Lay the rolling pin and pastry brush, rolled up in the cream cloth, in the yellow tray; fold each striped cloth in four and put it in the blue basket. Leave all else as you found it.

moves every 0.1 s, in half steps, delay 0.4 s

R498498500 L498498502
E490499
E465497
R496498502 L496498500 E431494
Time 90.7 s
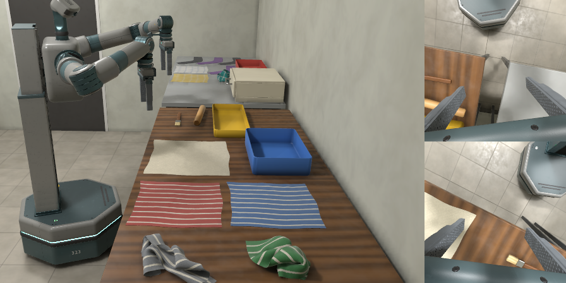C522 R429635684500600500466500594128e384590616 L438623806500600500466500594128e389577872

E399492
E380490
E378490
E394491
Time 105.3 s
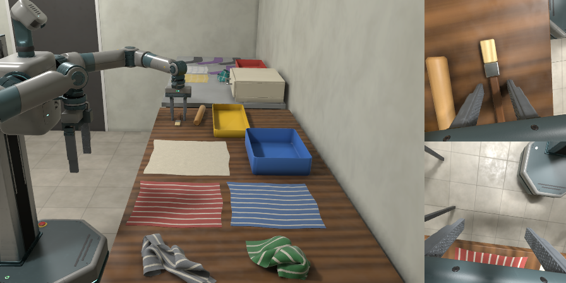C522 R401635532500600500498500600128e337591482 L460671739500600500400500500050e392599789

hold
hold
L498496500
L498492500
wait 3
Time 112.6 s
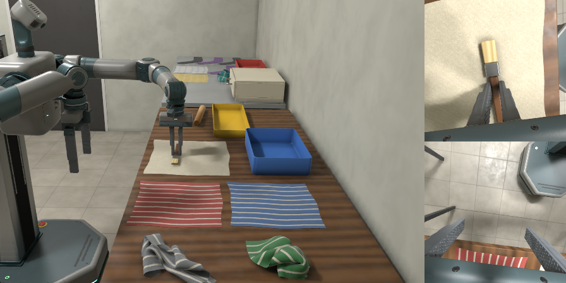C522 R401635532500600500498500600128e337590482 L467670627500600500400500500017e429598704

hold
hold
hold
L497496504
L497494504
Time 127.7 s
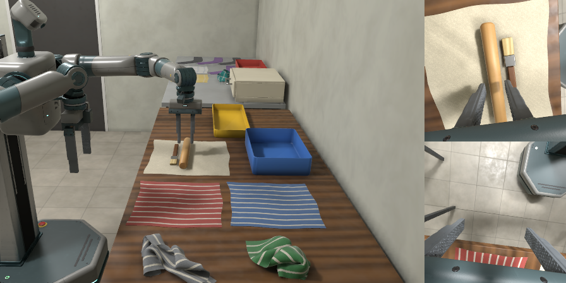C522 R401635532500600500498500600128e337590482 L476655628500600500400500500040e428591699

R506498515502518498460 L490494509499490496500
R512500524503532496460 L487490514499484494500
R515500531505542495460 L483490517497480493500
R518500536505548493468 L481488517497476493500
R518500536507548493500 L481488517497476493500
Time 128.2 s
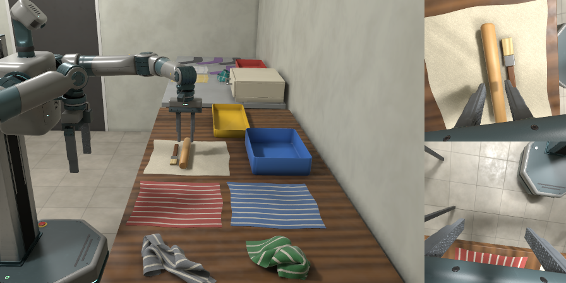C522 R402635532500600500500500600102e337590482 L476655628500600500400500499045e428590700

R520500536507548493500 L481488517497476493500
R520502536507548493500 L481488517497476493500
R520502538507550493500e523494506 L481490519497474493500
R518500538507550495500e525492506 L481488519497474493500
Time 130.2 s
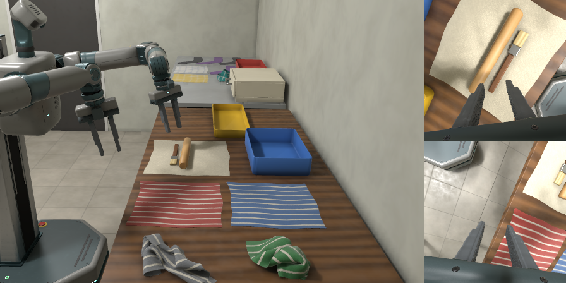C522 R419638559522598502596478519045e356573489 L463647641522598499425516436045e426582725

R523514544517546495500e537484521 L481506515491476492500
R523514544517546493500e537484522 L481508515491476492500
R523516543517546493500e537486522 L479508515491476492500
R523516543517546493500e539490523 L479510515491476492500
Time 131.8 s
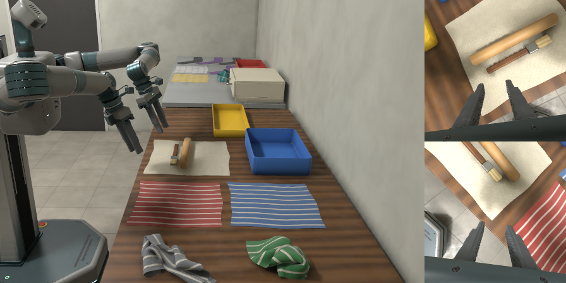C522 R436649586538592504555481418045e384565506 L451652651539592498472510405045e424586737

R525530543517548493500 L481522515491476494500
R525538543517546493500 L483532515491478492500
R522550536515538494500 L486544512493482493500
R519552530513530496500e547540534 L490548510495486495500
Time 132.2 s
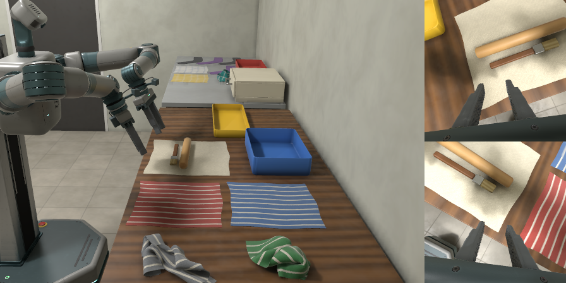C522 R440652593543590503531489405045e393566513 L448654653543590499486506401045e424588739

R511540518509518497500e530528523 L495536507
Re516516513
L498504502500498500500
hold
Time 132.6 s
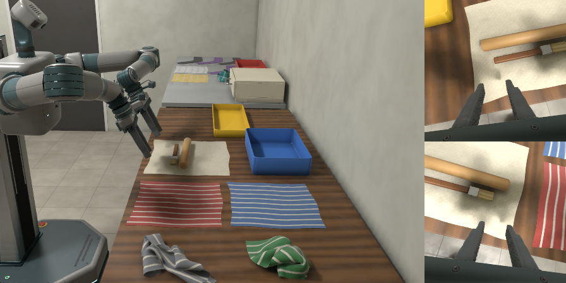C522 R444659599546589501506497400045e402572520 L446660655546589500498501400045e424594739

hold
hold
hold
hold
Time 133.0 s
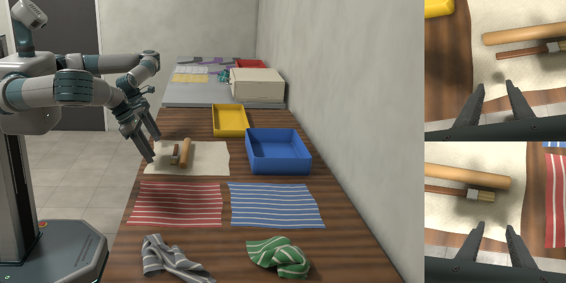C522 R446663601547588500500500400045e404573522 L445663656547588501501500400045e424596739

R498496502
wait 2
R500508502 L500510500
R502520502 L502522500
R502528502 L502530500
R500528502 L500528502
L498518502
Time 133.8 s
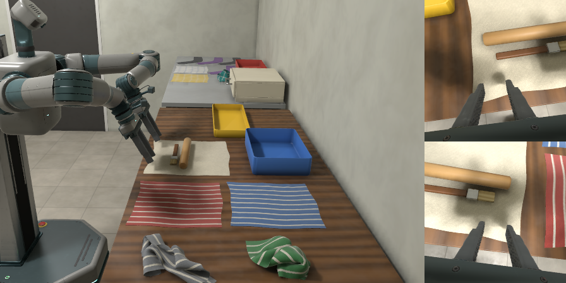C522 R446663601547588500500500400045e404573522 L445663656547588501501500400045e424596739

hold
hold
hold
hold
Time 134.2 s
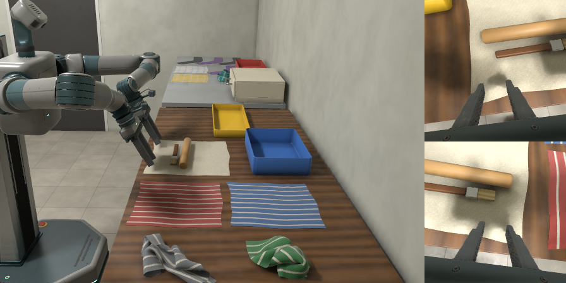C522 R446668601547588500500500400045e406577522 L446668656547588501501501400045e424599739

hold
R498500500
R498502500 L498500502
R498504502
R498504502 L498502502
R500506502 L498502502
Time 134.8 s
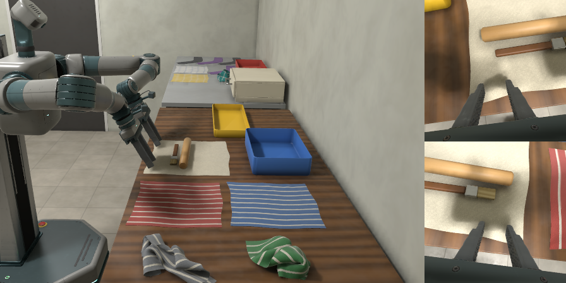C522 R446668601547588500500500400045e406577522 L446669656547588501501500400045e424600739

R500506502
R498506502 L498502500
hold
L500502500
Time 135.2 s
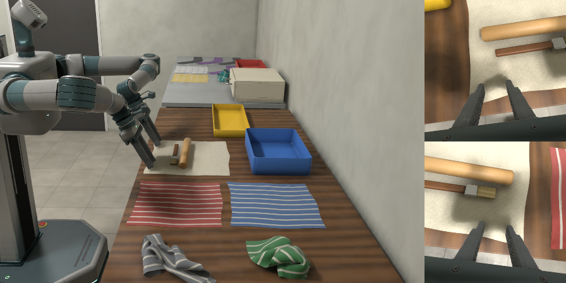C522 R446669601547588500500500400045e406578522 L446669656547588501501500400045e424600739

hold
hold
R500506502500500502497 L500502500500500500497
R499504506 L498502498
R499504508500500502497 L499504494500500500497
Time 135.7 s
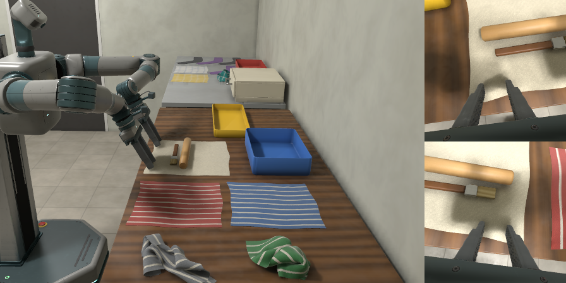C522 R446669601547588500500500400045e406578522 L446669656547588501501500400045e424600739

R498504510500500500500 L499502492
R498504510500500500497 L499504492500500500497
R498504510 L499502492
R498504510500500500497 L499502492500500500497
R498504512 L499504492
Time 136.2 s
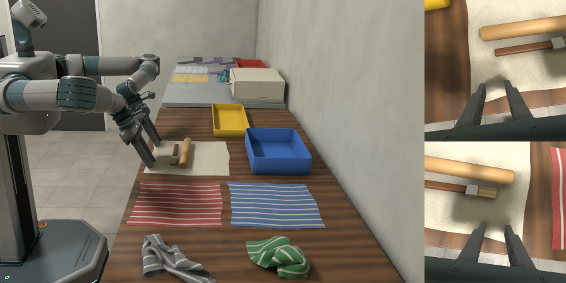C522 R446669602547588500500500400039e407578523 L446669655547588501501500400039e425600738

R498504512500500500497 L499504492500500500497
R498504512 L499502492
R498504510500500502497 L499502492500500500497
hold
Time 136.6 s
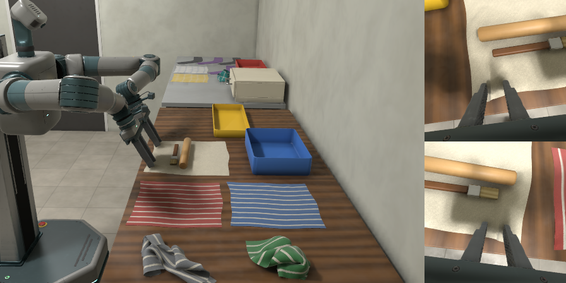C522 R446669603547588500500500400033e408578525 L446669654547588501501500400033e425600737

R497504504500500502497 L498504498500500500497
hold
R498504502500500500497 L498502500500500500497
hold
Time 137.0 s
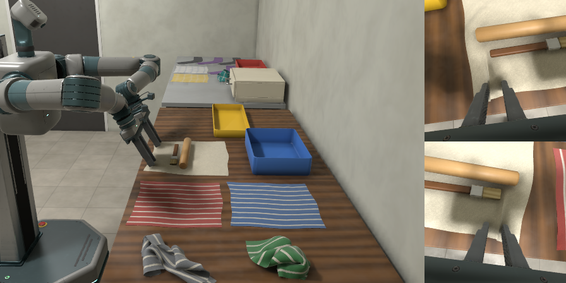C522 R446669604547588500500500400027e409578526 L446669652547588501501500400027e426601735

R498504502500500500497 L498502502500500502497
L498504502
R498504502500500502497 L498504502500500500497
hold
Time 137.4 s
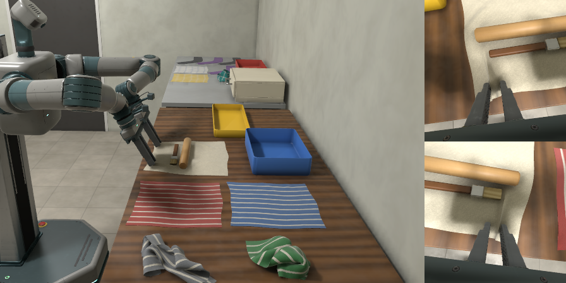C522 R446669604547588500500500400021e409578526 L446669652547588501501500400021e426601735

R498504502500500502497 L498504502500500500497
hold
R498504500500500500497 L498504502500500502497
hold
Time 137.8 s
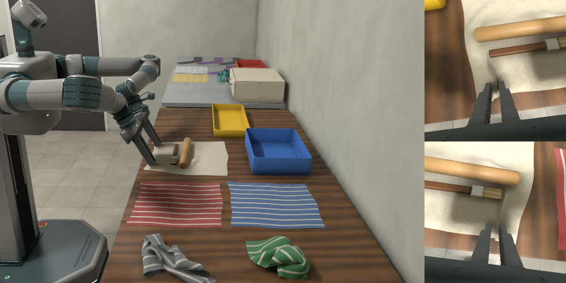C522 R446669604547588500500500400016e409578526 L446669652547588500501500400016e426601735

R498504500500500500497 L498504502502500500497
hold
R498504500500500502497
hold
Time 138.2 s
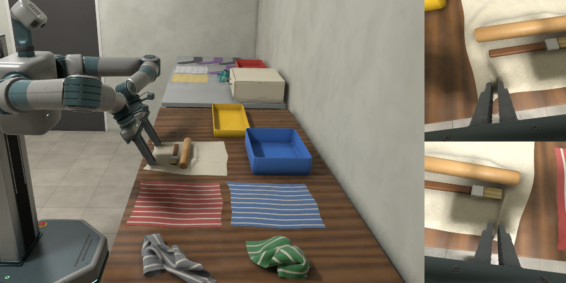C522 R446669605547588500500500400011e409579526 L446669652547588500501500400011e425601735

L500504502
hold
R498504500500500500497 L500504502500500502496
hold
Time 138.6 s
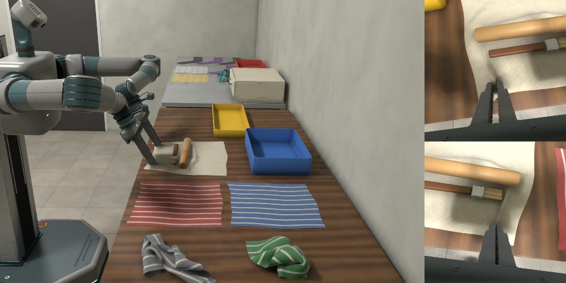C522 R446669605547588500500500400002e409579526 L446669652548588501501500400010e426601735

L497504504500500502497
L497504504500500500497
hold
L498504502502500500497
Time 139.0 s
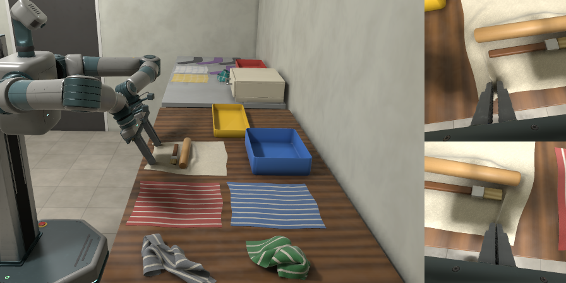C522 R446669605547588501500501400002e409579526 L446669652547588500501500400009e426601735

hold
hold
L499504504500500500497
L499504504500500500497
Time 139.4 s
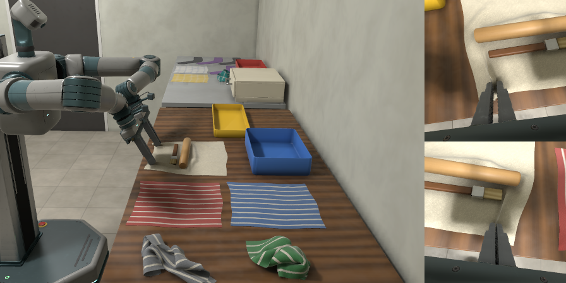C522 R446669605547588501500501400002e409579526 L446669652547588500501500400009e426601735

L499504504500500500497
hold
R498500498498500502500 L500502502502500502497
R500494498 L500494502501500504500
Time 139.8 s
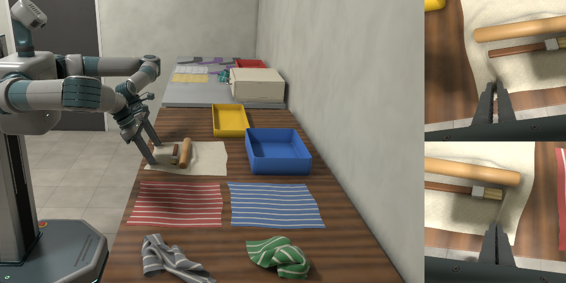C522 R446669605547588501500501400002e409579526 L446669652548588500501500400007e426601735

R504482499497500504500 L501482504
R506468499497500506500 L505468505501500506500
R510458500499500508500 L509458506501500508500
R514454498498500510500 L515456505500498510500
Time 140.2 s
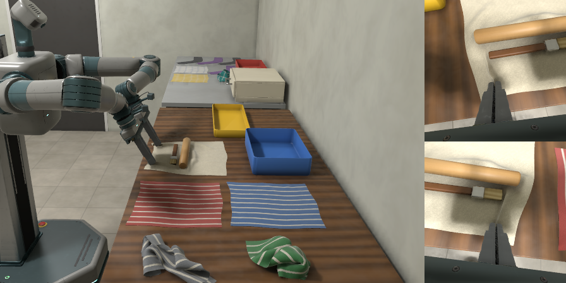C522 R446669605547588501500501400002e409579526 L446669652547588500500500400002e426601735

R520456499498500510500e491466503 L521458506500498510500
R527458498498500510500e494466509 L526460504500500510500
R529462499498500512500 L528462505500500510500
R531464499498500512500 L530462505500500512500
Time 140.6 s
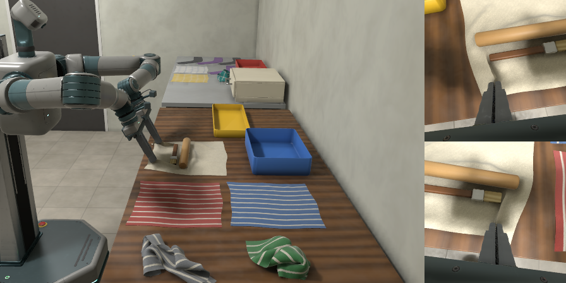C522 R447665605544590500501500400002e407575526 L447665652544590500500500400002e425597736

R533468499498500512500 L534466506500500512500
R535472500498500512500 L538472504500500512500
R538476500500500514500 L540478505502500514500
R541482499500500514500 L540482505502500514500
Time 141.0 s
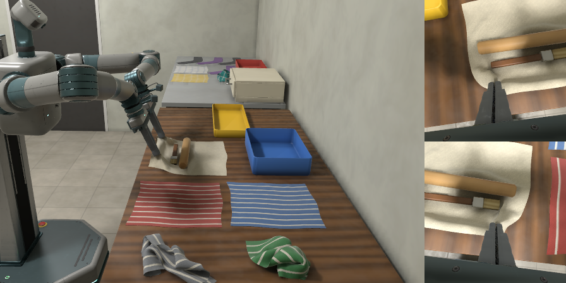C522 R451658605538592500501500400002e406569526 L451659652538593500500500400002e425593737

R543484499500500514500 L542484505502500514500
R543488499498500514500 L544486505500500512500
R540488501498500512500 L542488505500500512500
R535490500498500510500 L535490506500500510500
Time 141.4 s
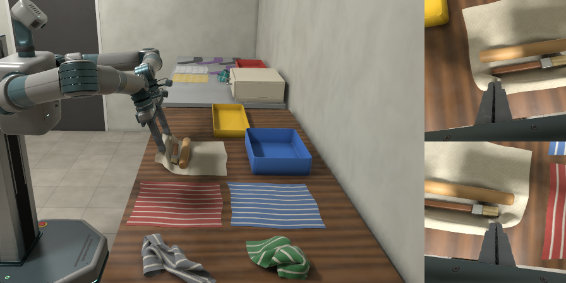C522 R457654605531595500501500400002e407568529 L457655652530595500500500400002e425592736

R527490498499500508500 L526492504501500508500
hold
L506496503
hold
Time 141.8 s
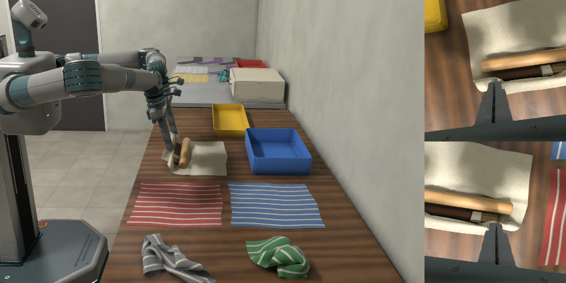C522 R464653605523597500501500400002e410568532 L464653652523597500500500400002e426591733

hold
hold
R506500499500500502500 L507500505502498502500
R514502500499500506500 L513500504501498504500
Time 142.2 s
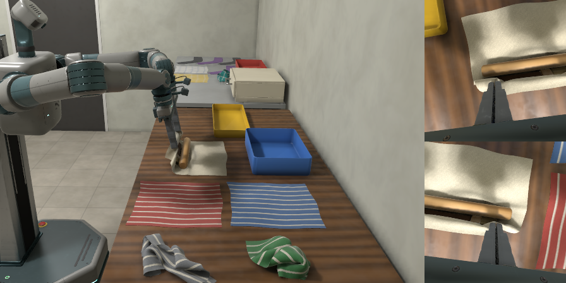C522 R467652605520598500501500400002e411569533 L467652652520598500500500400002e426591732

R524504500498500510500 L526502504503500509500
R532506501498500512500e523508534 L532504503502500513500
R536506500498502514500 L538506502502500514500
R538508500498502514500 L538508504500500514500
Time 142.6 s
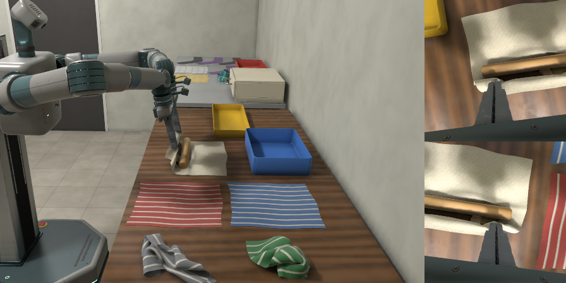C522 R468652605520598500501500400002e411569534 L467652652519598500501500400002e426591732

R536510500500500514500 L538508504500500514500
R536512502500500514500 L538510504500500514500
R536512500500500514500 L538512504502500514500
R536514500500500514500 L538514502502500514500
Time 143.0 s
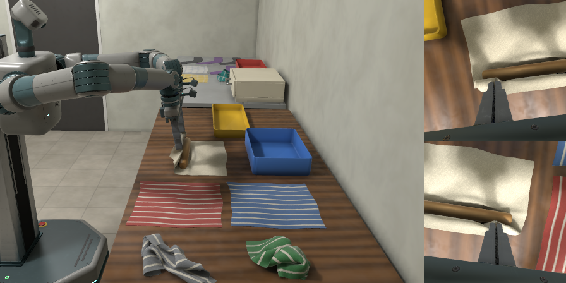C522 R473653605513599500500500400002e415570539 L473653652512599501501500400002e427592727

R536514500498500514500 L538516504502500513500
R534516502500500514500 L536516504500500512500
R535518500498500514500 L534518504500500512500
R532520501500500514500 L532520503500500514500
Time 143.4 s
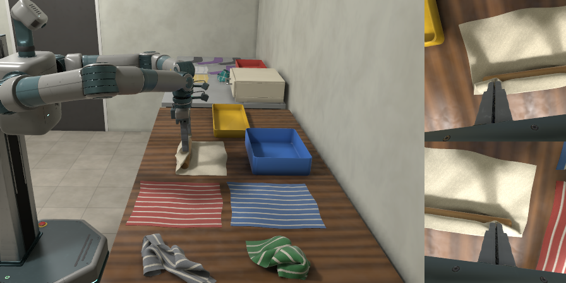C522 R479656605504600500500500400002e419574545 L479655652503600500500500400002e428594721

R528520501498500512500 L526518502502500513500
R520516499498500510500 L520516503502500511500
R510510500 L511508504
hold
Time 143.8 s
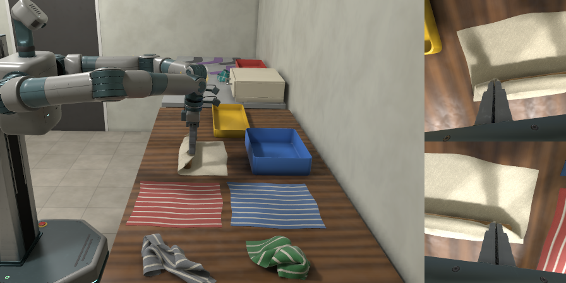C522 R485659605495600500500500400002e423579553 L486658652495600500500500400002e429596712

hold
R498498500
L498498502
hold
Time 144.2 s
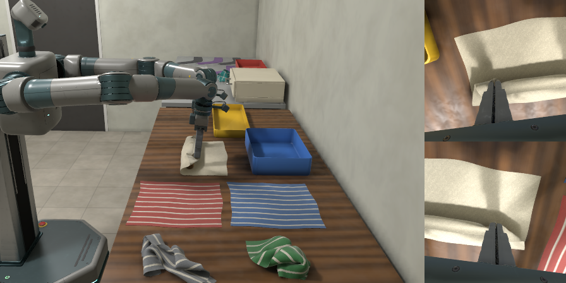C522 R489661605489599500500500400002e425582558 L489661652489599501501501400002e429597705

R500500500 L500500502
R504500501500500498500 L504502503500500498500
R508502501 L508504501499500496500
R512504500501498496500 L510506502
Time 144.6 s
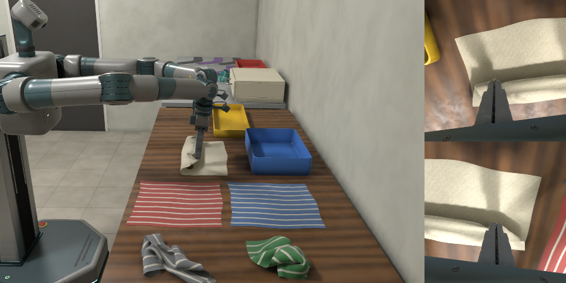C522 R489662605490599500500500400002e425582558 L489661652489599501500501400002e429597705

R512506500 L510506500499500496500
R512506502499498494500 L510506500499500496500
R510506502 L508506499
R510506502499500494500 L508508501501500496500
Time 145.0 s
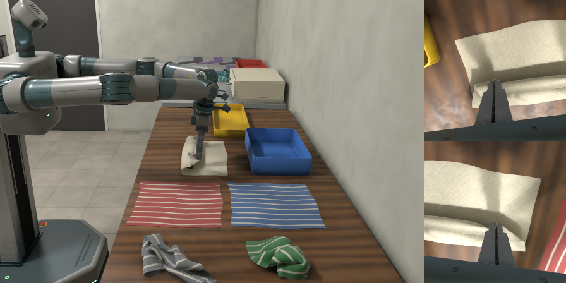C522 R491662605490600500500500400002e426583559 L491662652491600500500500400002e429597704

R510508502 L508508501501500496500
R510510502501500496500 L510510502501500494500
R510510502501500496500 L508510501
R508510501501500496500 L508510501499500496500
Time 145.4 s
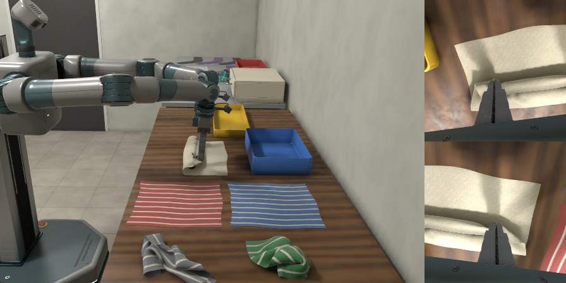C522 R493664605493600500501500400002e426584560 L493664652493600500501500400002e429598703

R506510501501500496500 L506510501499500496500
R504510501501500496500 L504512501
R504512501499500496500 L504512501501500496500
R504512501499500496500 L504512503501500496500
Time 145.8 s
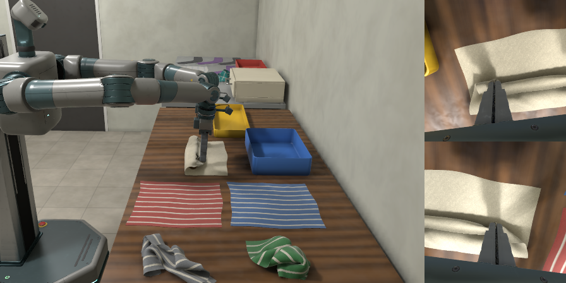C522 R495665605495600500501500400002e426585560 L495665652495600500500500400002e429599703

R504512501499500496500 L502510502501500496500
L500508502
hold
hold
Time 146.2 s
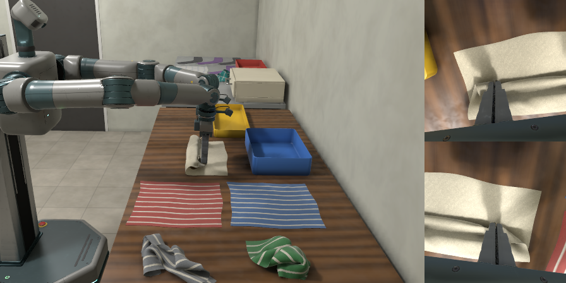C522 R496668605497600500501500400002e426586560 L496668651497600500500500400002e429600703

L498502502500500500526
hold
hold
hold
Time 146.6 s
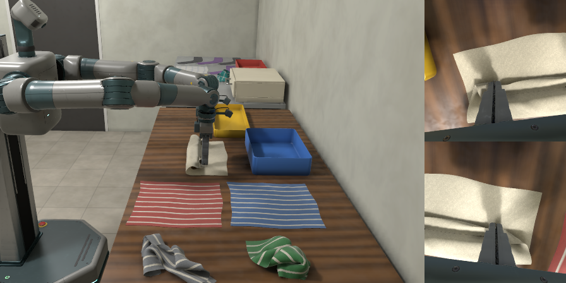C522 R496669605498600500501500400002e426586560 L496668651498600500501500400002e429600703

L496496501
L496494501
L498492502
L500484502
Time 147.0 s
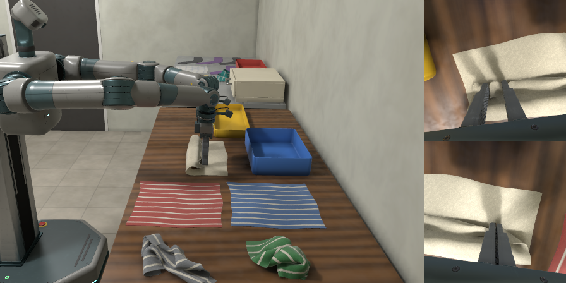C522 R497669605498600500501500400002e426587560 L496669652498600500501500400028e429601703

L502474502
L504456503
L504442501
L502448500
L498466500
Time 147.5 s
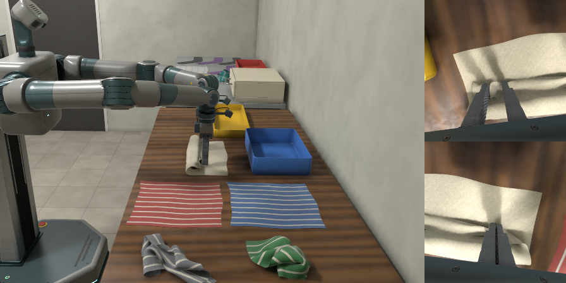C522 R497669605498600500501500400002e426586560 L496668652498600500501500400028e429600703

hold
hold
hold
hold
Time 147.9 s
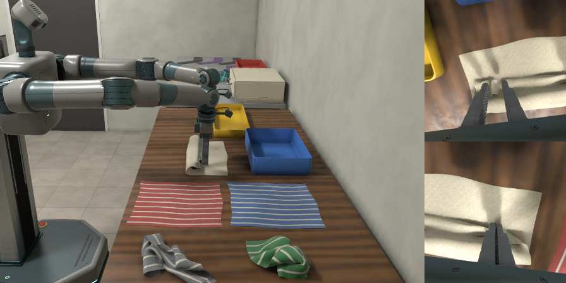C522 R496669605498600500501500400002e426586560 L498660652498600500501500400028e429595701

hold
L496500501
hold
hold
L496498501
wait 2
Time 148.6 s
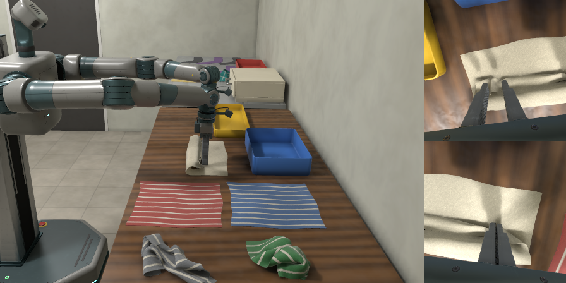C522 R497669605498600500501500400002e426586560 L497659652498600500501500400028e429595701

L496486499499500492540
L496476497501500482540
L495464495501500472540
L493460493500500464540
L492464486499500459540
L491474482499502457500
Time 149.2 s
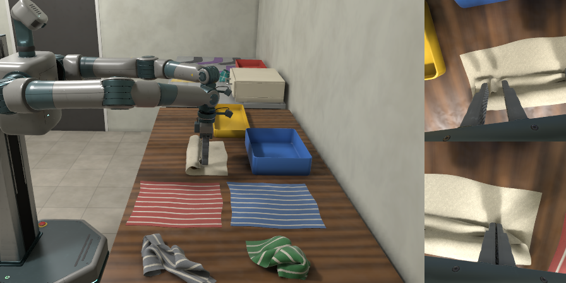C522 R497669605498600500501500400002e426586560 L497658651501600500500500400060e429594704

L490484478499502457500
L490490476499500457500
L490494474499500457500
L490494474501500458500
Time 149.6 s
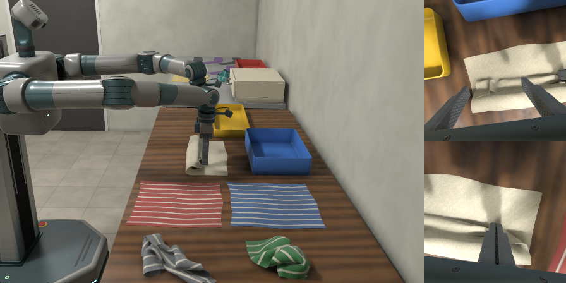C522 R496669605498600500501500400002e426587560 L497652649523597500501500400109e428591716

L490496474501500458500
L490494474501500458500e500502502
L490496474499500457500e500504498
L490494474500500455500
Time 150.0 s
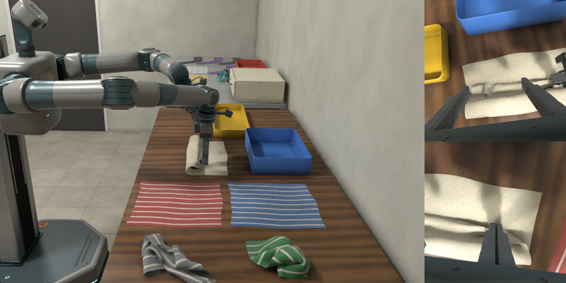C522 R496669605498600500501500400002e426587560 L495651645547588500500500400109e428590722

L490496474500500455500
L490496474501500456500
L490496474501502458500
L492496474501500458500
